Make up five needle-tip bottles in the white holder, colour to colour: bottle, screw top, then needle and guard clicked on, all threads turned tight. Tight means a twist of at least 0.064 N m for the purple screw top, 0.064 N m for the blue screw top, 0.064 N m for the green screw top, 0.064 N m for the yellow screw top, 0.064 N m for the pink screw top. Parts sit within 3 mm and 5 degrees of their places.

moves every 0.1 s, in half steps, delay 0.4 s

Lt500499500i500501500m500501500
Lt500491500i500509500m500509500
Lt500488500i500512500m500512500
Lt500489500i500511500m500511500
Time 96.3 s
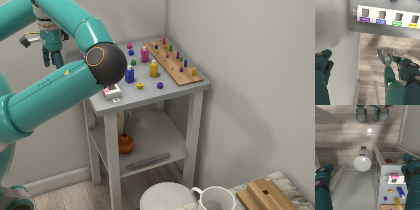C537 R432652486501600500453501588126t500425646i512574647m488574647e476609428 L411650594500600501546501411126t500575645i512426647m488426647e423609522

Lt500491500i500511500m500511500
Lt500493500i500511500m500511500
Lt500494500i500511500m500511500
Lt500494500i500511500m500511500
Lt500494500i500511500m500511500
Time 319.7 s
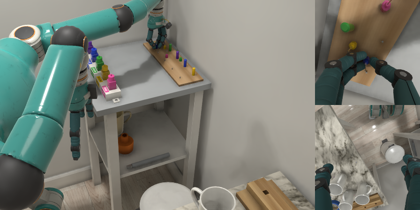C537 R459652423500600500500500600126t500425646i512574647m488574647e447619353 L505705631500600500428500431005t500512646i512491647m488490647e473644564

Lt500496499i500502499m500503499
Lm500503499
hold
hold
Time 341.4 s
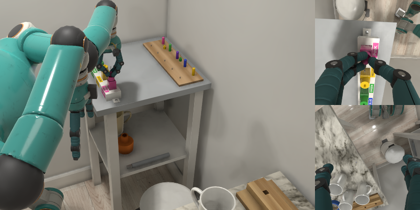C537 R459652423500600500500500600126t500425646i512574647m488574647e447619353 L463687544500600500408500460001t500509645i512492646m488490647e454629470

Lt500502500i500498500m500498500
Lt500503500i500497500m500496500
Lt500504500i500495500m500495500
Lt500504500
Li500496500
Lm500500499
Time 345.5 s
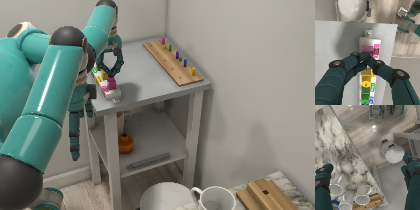C537 R459652422500600500500500600126t500425646i512574647m488574647e447619353 L464685543501600502408502460000t500506644i512497646m488491646e453629469

hold
L500504500
Lt500497499i500501500m500504499
Lt500499500i500501500m500499500
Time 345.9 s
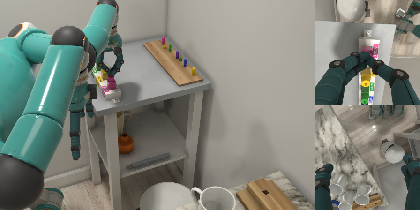C537 R459652423500600500500500600126t500425646i512574647m488574647e447619353 L464684543500600500408500460000t500506645i512497646m488492647e453628469

Lt500502500i500498500m500498500
Lt500503500i500497500m500497500
Lt500504500i500495500m500496500
L500502500t500509500i500490500m500491500
Lt500511500i500488500m500488500
Lt500508500m500491500
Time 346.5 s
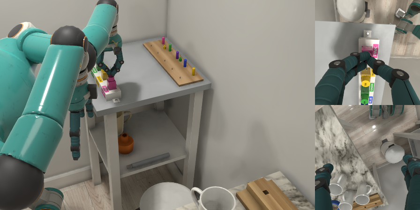C537 R459652423500600500500500600126t500425646i512574647m488574647e447619353 L464684543500600500408500460000t500507645i512496646m488491647e453628469

Lm500497500
hold
L500492500
L500480500m500501500
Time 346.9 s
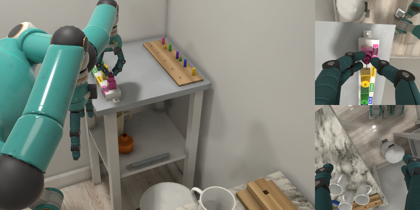C537 R459652423500600500500500600126t500425646i512574647m488574647e447619353 L464685543500600500408500460015t500517645i512486646m488483647e453629469

L500464500
L500450500
L519454517500502500500e504464519
L551474547500506500500
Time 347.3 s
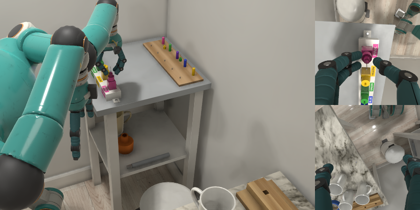C537 R459652423500600500500500600126t500425646i512574647m488574647e447619353 L464683543500600500408500460020t500519645i512482646m488481647e453628469

L571494566500510500500
L576512571500514500500
L574520570500516498500
L573522568500516498500
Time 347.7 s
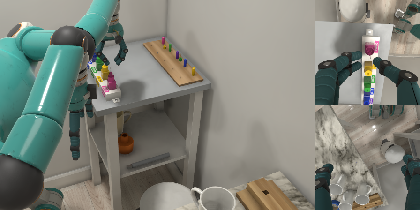C537 R459652422500600500500500600126t500425646i512574647m488574647e447619353 L467674546500600500408500461020t500519645i512482646m488482647e452622471

L573524566500516498500e541506573
L575526568500518498500e536508574
L575526568500518498500e534512577
L573526568500516498500
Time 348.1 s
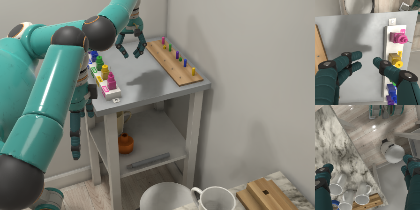C537 R459652423500600500500500600126t500425646i512574647m488574647e447619353 L484676561499600499404499471020t500519645i512482646m488482647e465621487

L573524568500516498500
L573524568500516498500
L573524568501516496500
L575524568501516496500
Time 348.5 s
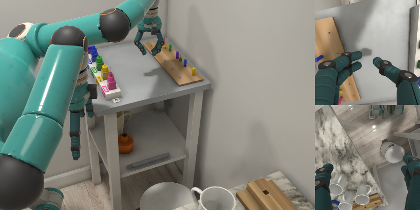C537 R459652423500600500500500600126t500425646i512574647m488574647e447619353 L500682577499600499401499484020t500519645i512482646m488482647e473623505

L570524563500516498500
L563524557500516498500
L553522547500514498500
L534522530500512498500
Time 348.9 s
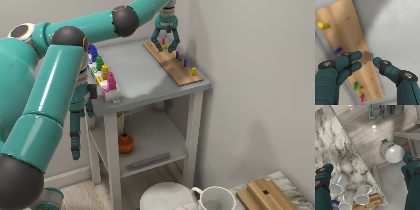C537 R459652423500600500500500600126t500425646i512574647m488574647e447619353 L516687592500600500400500496020t500519645i512482646m488482647e478629525

L519520517500508498500
L509510506500504498500
hold
hold
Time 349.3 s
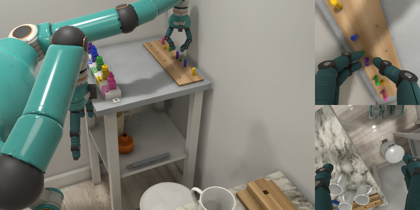C537 R459652423500600500500500600126t500425646i512574647m488574647e447619353 L528692604499600500400499508020t500519645i512482646m488482647e478637548

L500508498t500499500i500501501m500502500
L500518498t500498499i500501500m500502499
L500530498t500495498i500503499m500505498
L500538498t500499500i500501500m500501500e503512495
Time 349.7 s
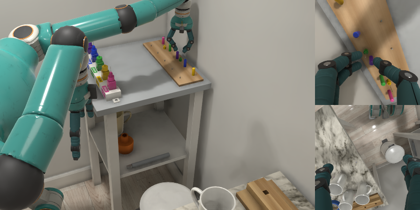C537 R459652423500600500500500600126t500425646i512574647m488574647e447619353 L530694605500600500401500511020t500519645i512482646m488482647e477640553

L500538500t500497499i500503499m500503499
L500530500t500497500m500502500
L500522500t500500501i500501501m500500501
L500512500t500500501i500501500m500501500
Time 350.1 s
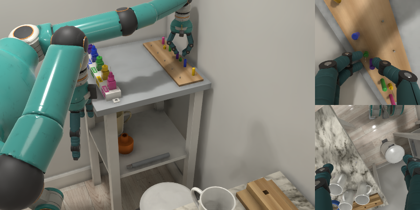C537 R459652423500600500500500600126t500425646i512574647m488574647e447619353 L530699605500600500401500511015t500516644i512484646m488484646e477642552

L500506500t500502501i500498501m500498501
Li500499500m500499500
hold
hold
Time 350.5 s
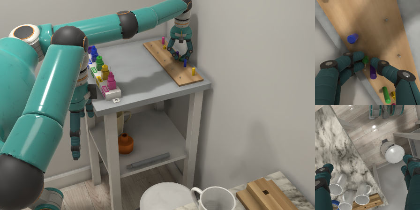C537 R459652423500600500500500600126t500425646i512574647m488574647e447619353 L530705605500600500401500511012t500515645i512485646m488485646e478644551

Lt500497500i500504500m500504500
Lt500496500
L500500498t500496500i500505500m500505500
Lt500496500i500505500m500505500
Lt500496500i500505500m500505500
Lt500501500i500505500m500505500
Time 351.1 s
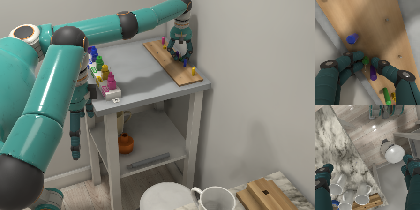C537 R459652423500600500500500600126t500425646i512574647m488574647e447619353 L530706605500600500401500511012t500515645i512486646m488486646e478645551

Lt500501500i500505500m500499500
Lt500497499i500502499m500502499
Lt500492497i500502498m500503498
Lt500493498i500502498m500504498
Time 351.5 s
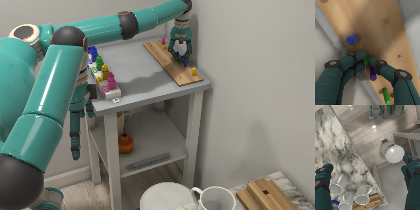C537 R459652423500600500500500600126t500425646i512574647m488574647e447619353 L530705604500600500401500511004t500511646i512491647m488490647e478645551

Lt500496499
Lt500496499
hold
hold
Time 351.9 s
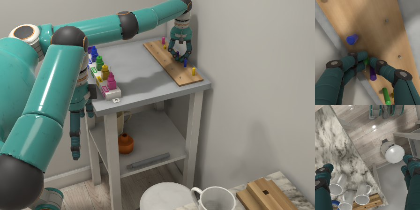C537 R459652423500600500500500600126t500425646i512574647m488574647e447619353 L530706604500600500401500511003t500511645i512492647m488490647e478645551

hold
Lt500496498
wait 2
Lm500504499
hold
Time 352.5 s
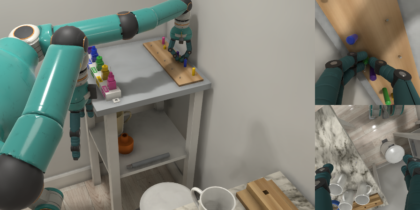C537 R459652423500600500500500600126t500425646i512574647m488574647e447619353 L530706604500600500401500511002t500510646i512492646m488491646e478645551

L500496500
L500484500
L498468500
L481448494500496500500t500495498
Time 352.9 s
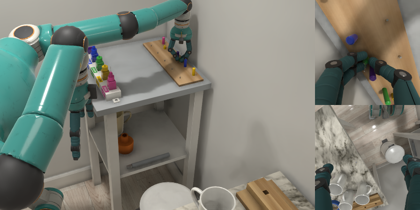C537 R459652423500600500500500600126t500425646i512574647m488574647e447619353 L530706604500600500401500511002t500510645i512492646m488491646e478645551

L461434489500492500500i500504498m500505498
Re500500500 L439436478500488500500e504440427
L418450473500484502500e500442418
L407462468500484502500e496450419
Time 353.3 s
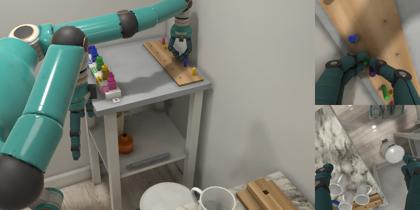C537 R459652423500600500500500600126t500425646i512574647m488574647e447619353 L530702604500600500401500511002t500510645i512492646m488491647e478643551

L405472468502484502500
L403482468502484502500
L400486469500484502500
L398492469500484502500e487476448
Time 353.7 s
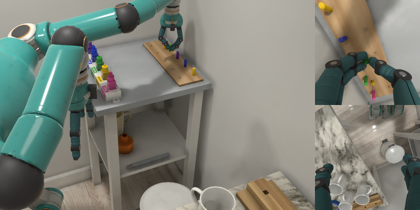C537 R459652423500600500500500600126t500425646i512574647m488574647e447618353 L517689600501600500400501502002t500510645i512492646m488491647e478631536

L400494469500482502500e486476456
L401494467499482504500e487482460
L401494467499484504500e488486464
L400494469500484502500e486482470
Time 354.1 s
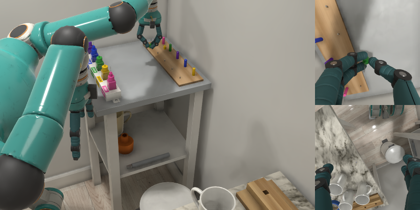C537 R459652423500600500500500600126t500425646i512574647m488574647e447619353 L496684593501600500401501489002t500510645i512492646m488491647e477624520

L400496469500484502500e487484475
L404496470500484502500e488484481
L414498472500484502500e491486488
L441506480500486502500e495492495
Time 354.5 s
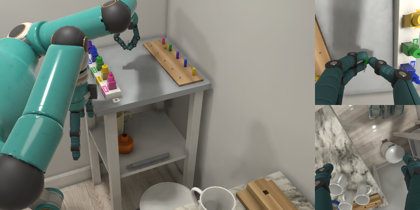C537 R459652423500600500500500600126t500425646i512574647m488574647e447619353 L473682586501600500403501476002t500510645i512492646m488491647e473619511

L467512490500488502500e502504500
L486510497e504508501
Le502504500
hold
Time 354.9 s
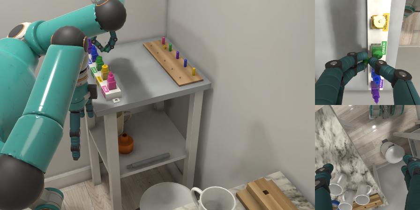C537 R459652423500600500500500600126t500425646i512574647m488574647e447619353 L453681579501600500407501465002t500510645i512492646m488491647e471615507

Li500503499
hold
L502504500
L502506498
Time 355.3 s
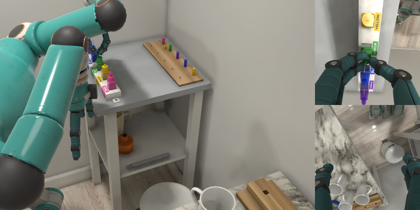C537 R459652423500600500500500600126t500425646i512574647m488574647e447619353 L448683577501600500409500460002t500510645i512492646m488491647e471615507

L500508498
L500508500
L500506500
L500504500
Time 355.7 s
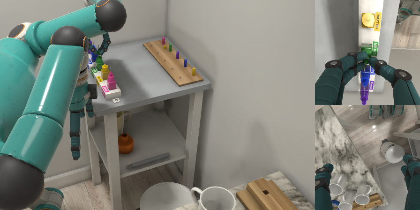C537 R459652423500600500500500600126t500425646i512574647m488574647e447619353 L448684577500600500408500460002t500510645i512492646m488491647e471616507

L500504500
L500504500
L500504500
hold
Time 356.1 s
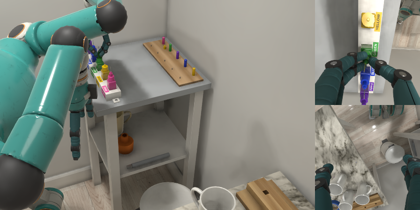C537 R459652423500600500500500600126t500425646i512574647m488574647e447619353 L448685577500600500408500460002t500510645i512492646m488491647e471617507

L500504500
L500506500
L500506500
L500504500
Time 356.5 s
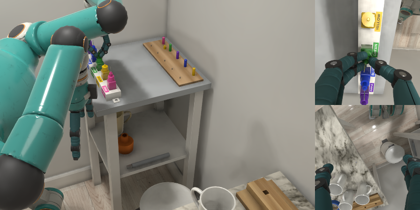C537 R459652423500600500500500600126t500425646i512574647m488574647e447619353 L448686577500600500408500460002t500510645i512492646m488491647e472617507

L500506500
L500500500
hold
hold
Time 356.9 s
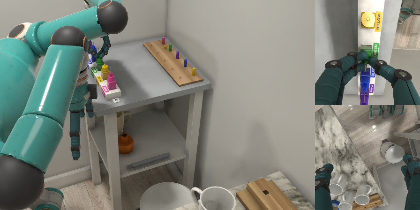C537 R459652423500600500500500600126t500425646i512574647m488574647e447619353 L448687577500600500408500460002t500510645i512492646m488491646e472618507

hold
hold
hold
Lt500496498i500503499m500503499
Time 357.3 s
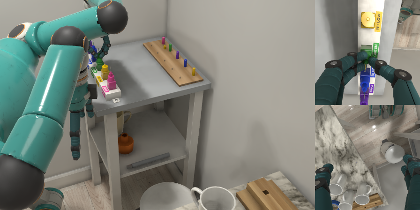C537 R459652423500600500500500600126t500425646i512574647m488574647e447619353 L448687577500600500408500460001t500510645i512492646m488491646e472618507

Lt500500499i500499500m500499500
Lt500504500i500495500m500495500
Lt500506500i500493500m500494500
L500500500i500493501m500494501
Li500494501m500495501
Li500498500
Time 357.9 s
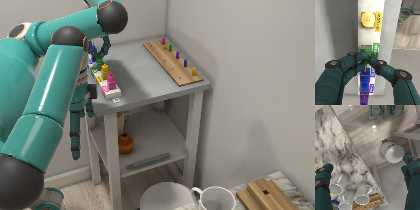C537 R459652423500600500500500600126t500425646i512574647m488574647e447619353 L448687577500600500408500460003t500511645i512491646m488491646e472618507

Lm500499500
Li500501500m500501500
hold
L502496500
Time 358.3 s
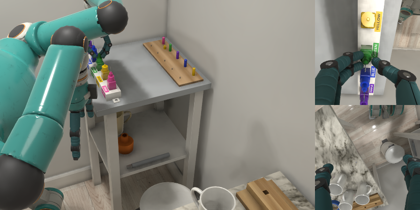C537 R459652423500600500500500600126t500425646i512574647m488574647e447619353 L448687577500600500408500460015t500516645i512484647m488485647e472618507

L502492498
L503488495
L505486495
L505490497
L502496498
hold
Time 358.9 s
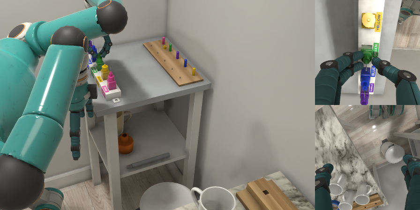C537 R459652423500600500500500600126t500425646i512574647m488574647e447619353 L449686577500600500409500460014t500516645i512485647m488485647e472617507

hold
Lt500496501i500505500m500506500
hold
Li500505500m500506500
Lt500494500i500506500m500506500
Lt500494500i500505500m500506500
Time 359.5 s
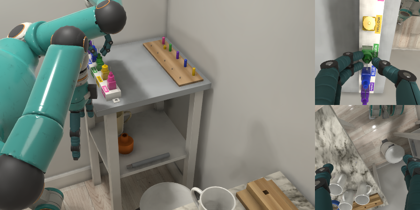C537 R459652423500600500500500600126t500425646i512574647m488574647e447619353 L449684576500600500408500460014t500516645i512485647m488485647e471617505

Lt500494500i500506500
L500502500t500498499i500501499m500502499
L498510498t500496497i500502498m500505497
L497516497t500496497i500502498m500506497
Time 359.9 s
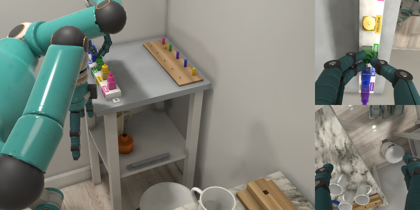C537 R459652423500600500500500600126t500425646i512574647m488574647e447619353 L449684576500600500408500460004t500512646i512490647m488491647e471617505

L497518497t500494498i500503499
L498522498
L497526495
L497528495
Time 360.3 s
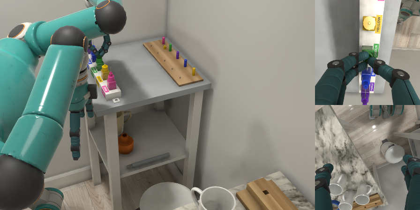C537 R459652423500600500500500600126t500425646i512574647m488574647e447619353 L449684576500600500408501460000t500509646i512494646m488493647e471617505

L497530495
L497532495
hold
L497522497
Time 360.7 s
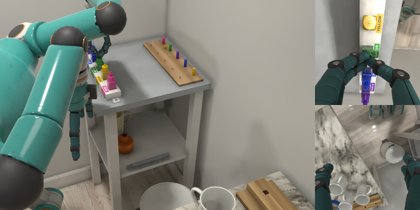C537 R459652422500600500500500600126t500425646i512574647m488574647e447619353 L449685576501600502408502460000t500506645i512496645m488492646e471618505

L498506498
L498500498
L498500498
Lm500508498
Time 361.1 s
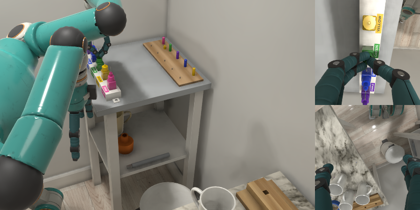C537 R459652422500600500500500600126t500425646i512574647m488574647e447619353 L449685576501600502408502460000t500507645i512496645m488492645e471618505

hold
hold
L500500500500500500500
hold
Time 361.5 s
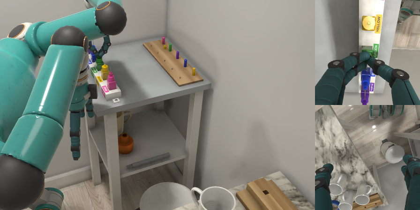C537 R459652423500600500500500600126t500425646i512574647m488574647e447619353 L449685576500600501408501460000t500507645i512496645m488492647e471617505

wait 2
Lt500497499m500504499
L498504500t500499500i500501500m500501500
Lt500501500i500499500m500499500
Lt500503500i500497500m500497500
Lt500504500i500495500m500496500
Lt500507500i500492501m500492500
Lt500510500i500489501m500488499
Li500490501m500488499
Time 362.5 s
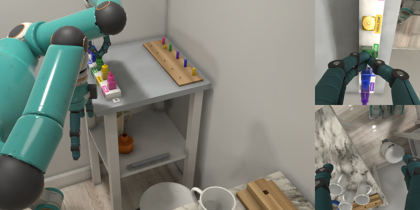C537 R459652423500600500500500600126t500425646i512574647m488574647e447619353 L449684576501600501408501460000t500508646i512496646m488492648e471617505

Lm500495499
Lm500499500
L500496500m500502500
L500484500m500502500
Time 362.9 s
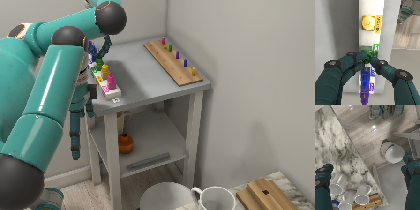C537 R459652423500600500500500600126t500425646i512574647m488574647e447619353 L449685576500600501408501460010t500514646i512489646m488486647e471617505

L502468500
L502454500
L513454505498502500500
L547468521498508500500
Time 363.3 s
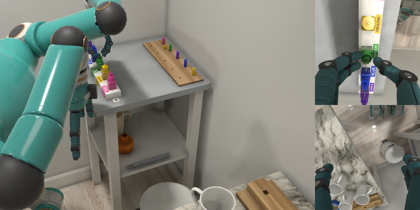C537 R459652423500600500500500600126t500425646i512574647m488574647e447619353 L449684576500600501408501460021t500520646i512482647m488480647e471617505

L576488534500516502500
L588508538500524500500
L588520538500526500500
L588524538500526498500e515514534
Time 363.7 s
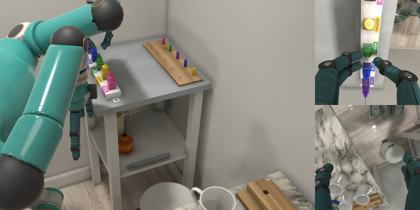C537 R459652423500600500500500600126t500425646i512574647m488574647e447619353 L452675577501600500408501461020t500520646i512482647m488482646e469613505

L588526537500528498500e514514538
L588526538500528498500e515520540
L588528538500528498500e516524547
L586528538500528498500e515524553
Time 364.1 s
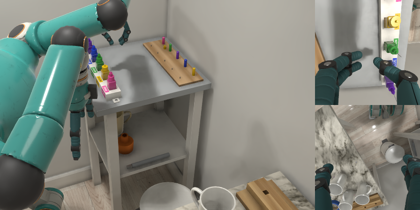C537 R459652423500600500500500600126t500425646i512574647m488574647e447619353 L468676584499600500403499475020t500520646i512482647m488482646e472616510

L586526538500528498500e512524554
L586526538500528498500e509526558
L588526538500526498500
L588526538500526498500
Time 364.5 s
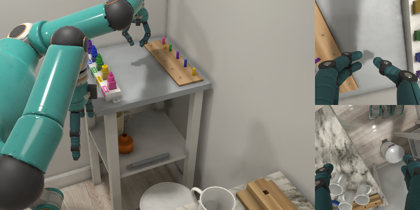C537 R459652423500600500500500600126t500425646i512574647m488574647e447619353 L488682593499600500400499497020t500520646i512482647m488482646e475621520

L584526538501528496500
L576526536501526496500
L565524531500524498500
L543522520500522498500
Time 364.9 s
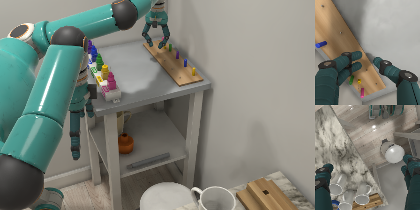C537 R459652423500600500500500600126t500425646i512574647m488574647e447619353 L507688601499600499402499518020t500520646i512482647m488482646e478627533

L522520511500516498500
L509510504500508498500
hold
L500500500
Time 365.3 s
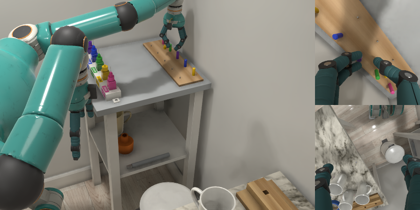C537 R459652423500600500500500600126t500425646i512574647m488574647e447619353 L525694609499600500408499539020t500520646i512482647m488482646e476638554

hold
L500502500
L500510500
L500522498
